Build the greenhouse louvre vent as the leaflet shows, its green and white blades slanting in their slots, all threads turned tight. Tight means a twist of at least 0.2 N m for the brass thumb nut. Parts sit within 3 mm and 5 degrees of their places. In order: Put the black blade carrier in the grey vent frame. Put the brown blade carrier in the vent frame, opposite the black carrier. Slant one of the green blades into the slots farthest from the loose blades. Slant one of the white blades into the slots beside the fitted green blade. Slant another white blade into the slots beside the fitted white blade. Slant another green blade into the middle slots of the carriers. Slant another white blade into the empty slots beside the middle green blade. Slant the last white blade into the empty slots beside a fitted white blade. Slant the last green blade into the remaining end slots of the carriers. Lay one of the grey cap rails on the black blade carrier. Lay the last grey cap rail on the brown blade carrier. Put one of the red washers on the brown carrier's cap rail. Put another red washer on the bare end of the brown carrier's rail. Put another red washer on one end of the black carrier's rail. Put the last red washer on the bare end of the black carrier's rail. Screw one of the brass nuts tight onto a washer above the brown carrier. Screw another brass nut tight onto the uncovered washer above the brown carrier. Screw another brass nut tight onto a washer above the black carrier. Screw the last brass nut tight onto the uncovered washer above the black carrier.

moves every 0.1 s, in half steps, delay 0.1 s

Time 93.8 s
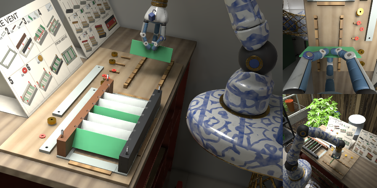C531 R518648577492597475430513571005t500489647i509505647m492505647e554547530

R463490383471500509500
R462492381472500506500
R461498383472500506500
R464504389475500507500
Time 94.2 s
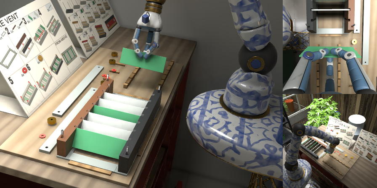C531 R510646552487589457429522567005t500489647i509505647m492505647e557544525

R471516410483500506500
R480526432488502503500
R487528458
R494524478
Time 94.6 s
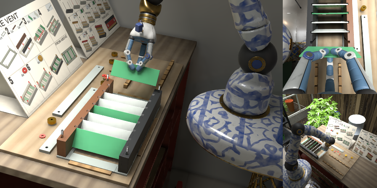C531 R504650535484584448429527565005t500489647i509505647m492505647e556544522

R497518488
R497512493
hold
hold
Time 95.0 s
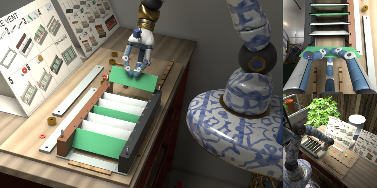C531 R503653532484583447429528565005t500489647i509505647m492505647e554545522

hold
R499502498496498500500
R497506495494496501500
R497510493496496500500
R496514491
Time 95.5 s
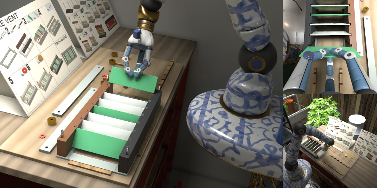C531 R503654531485582445428529563005t500489647i509505647m492505647e553546523

R495520485
R495528480
R496532478
R495534476
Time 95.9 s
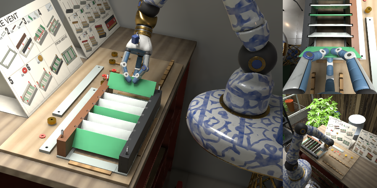C531 R502658528486582444428530562005t500489647i509505647m492505647e550547523

R496532478
R496526482
R497518488
R498510492
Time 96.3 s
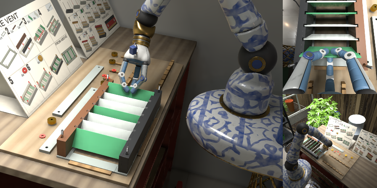C531 R501665524486582444428530562005t500489647i509505647m492505647e547550523

R498506496
hold
hold
hold
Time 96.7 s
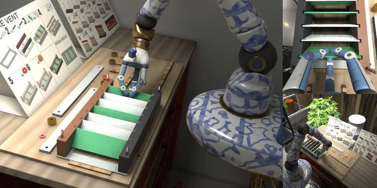C531 R501666523485582444428530562005t500489647i509505647m492505647e545551523

Rt500491500i507504500m494504500
Rt500492498
Rt500492498i506504499m494504499
Rt500494500i507504500m493504500
Rt500499501i503502500m495502500
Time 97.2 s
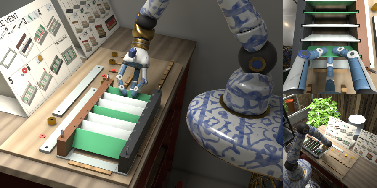C531 R501666523485582444428530562018t500481645i515508646m487508646e546550523

Ri501501501m497501501
Rt500502501i499499501m500500501
hold
hold
hold
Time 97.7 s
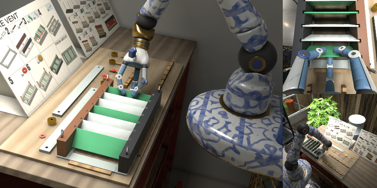C531 R501666523485582444428530562023t500480647i517509647m483510647e546550523

hold
R502490504
R505480511
R507466519
R507456525
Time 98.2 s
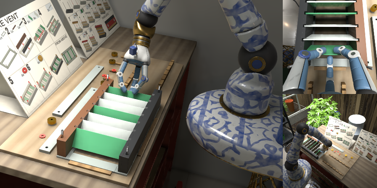C531 R501664524485582444428529562023t500480647i517509647m484510647e547550523

R507460523
R505474515
R501488506
R501496502
